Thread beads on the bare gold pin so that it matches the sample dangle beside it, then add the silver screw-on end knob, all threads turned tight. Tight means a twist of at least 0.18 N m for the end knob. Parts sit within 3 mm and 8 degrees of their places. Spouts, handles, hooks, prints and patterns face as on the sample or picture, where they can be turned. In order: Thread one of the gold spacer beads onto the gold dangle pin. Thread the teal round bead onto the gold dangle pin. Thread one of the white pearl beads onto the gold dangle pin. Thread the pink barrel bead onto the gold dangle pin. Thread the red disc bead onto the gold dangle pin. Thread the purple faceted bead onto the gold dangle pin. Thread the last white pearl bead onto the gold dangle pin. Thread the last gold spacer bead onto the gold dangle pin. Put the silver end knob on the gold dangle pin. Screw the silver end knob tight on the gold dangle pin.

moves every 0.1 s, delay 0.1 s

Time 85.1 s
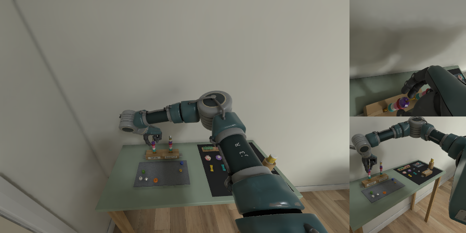C531 R471612368499600500566500575028t515525624i524568626m506568626r490541565l479539559e532542330

R510491487500497500500t500501500
R509490482499494500500i500499500m500499500
R503495481500489500500
R497503483500485499500t500501500
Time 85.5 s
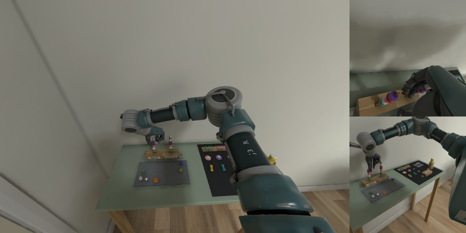C531 R474608363499600500561501579026t515526624i524567625m506567625r490540566l478539560e538538329

R493508484500483499500
R492509484500482500500
R493509483500482500500e507500500
R493508483500483500500e507500500
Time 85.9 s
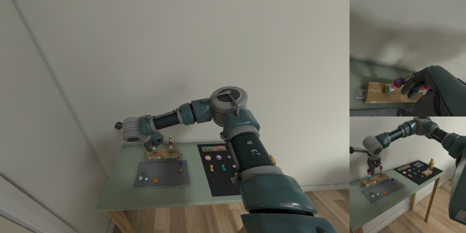C531 R472611357500600500540500592025t515527624i524567626m506567625r490540566l478539560e541538329

R492507483500483500500e506500500
R492508483500482500500e506502500
R493508484500482500500e507503500
R493509484500483500500e507505501
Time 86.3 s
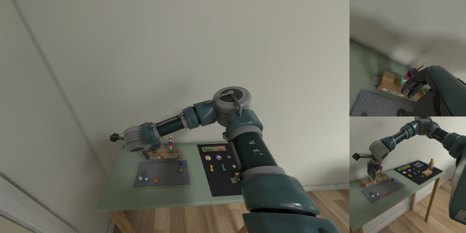C531 R469615350500600500515500599025t515527624i524567626m506567625r490540566l478539560e543538329

R493509484500483500500e507505501
R492509483500482500500e504502500
R492508483499482500500
R493508484500482500500
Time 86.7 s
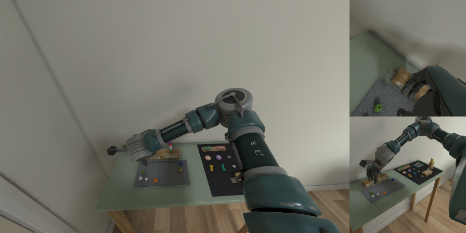C531 R466619343500600500489500599025t515527624i524567626m506567625r490540566l478539560e545539329

R493509484500483500500
R493509483500483500500
R492508483500482500500
R492508483500482500500
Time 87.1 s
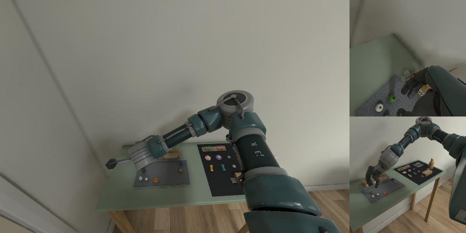C531 R463623337500600500464500593025t515527624i524567626m506567625r490540566l478539560e547541329

R493508484500483500500e502502500
R493509484500483500500
R493508485500484500500
R494507486499486500500
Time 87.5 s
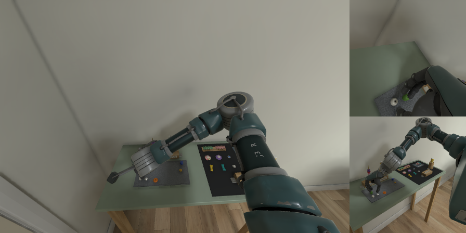C531 R460626331501600500442500581025t515527624i524567626m506567625r490540566l478539560e548542330

R496505490499489500500
R497503493500493500500
hold
hold
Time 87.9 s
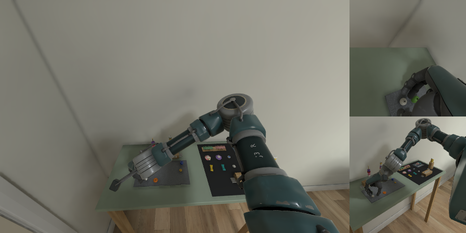C531 R459628327501600500431501572025t515527624i524567626m506567625r490540566l478539560e549544330

hold
R500503503
R500508507
R499513510500500501500
R499515510
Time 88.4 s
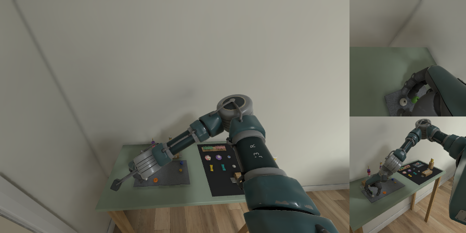C531 R459630329501600500431501572025t515527624i524567626m506567625r490540566l478539560e549545330

R500514506e498508501
R500512501
hold
R499502499
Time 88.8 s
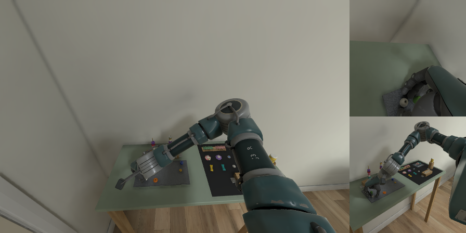C531 R459636332500600500431500572025t515527624i524567626m506567625r490540566l478539560e548549331

hold
Rt500504500i500494500m500495500
hold
Rt500504500i500494500m500494500
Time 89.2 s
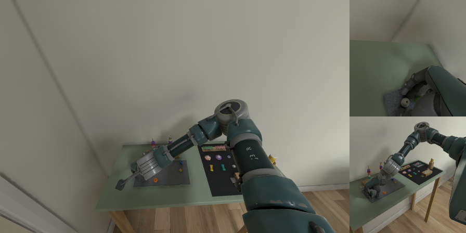C531 R458636332499600500431500572021t515528624i524565626m506565626r490540566l478539560e548549331

Rt500504500i499493500m500494500
Rt500504500i500493500m500494500
Rt500504500i500492499m500494500
Rt500502500i500492499m500497500
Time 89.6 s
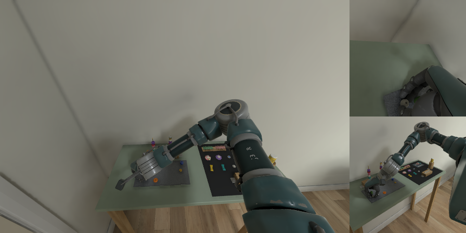C531 R458636332499600500431500572010t515533624i524558626m506558626r490540566l478539560e548549331

Rt500503499i499498499m500497498l500500499
Rt500507498i499498499m500496498r500500497l501500498
Rl501500497
Rt500507498i499497499m500495498
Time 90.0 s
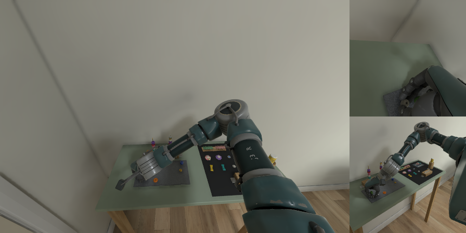C531 R459636332499600500431500572007t516534624i524554625m507558626r491540565l479539559e548549331

Rt500507498r500500497l501500497
hold
Rm499495498r500500497l500500498
Rr499500497l500501498
R500497499
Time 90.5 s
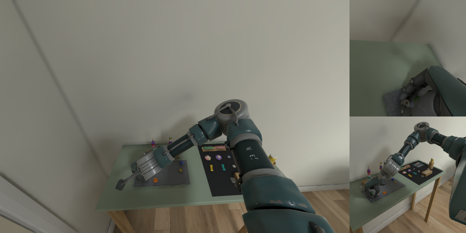C531 R459636332500600500431500572006t516534624i523554625m507557626r491540561l479539555e548549331

R500491499t500505499i500498500m500496499r499501498
R500484500500501500500r500502499l500501499
R501477502500503500500t499505499l500501500
R501477505500507500500r500501500
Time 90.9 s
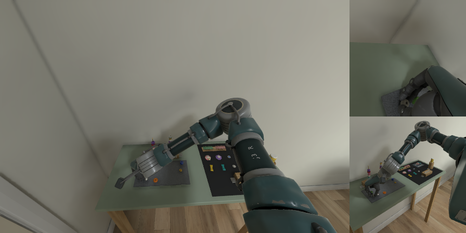C531 R459633332500600500432500573007t516534624i524554626m506558626r490541559l479540553e549547330

R502480507501513500500e498487498
R502485508500516500500
R503487509500517500500
R503487510500518499500
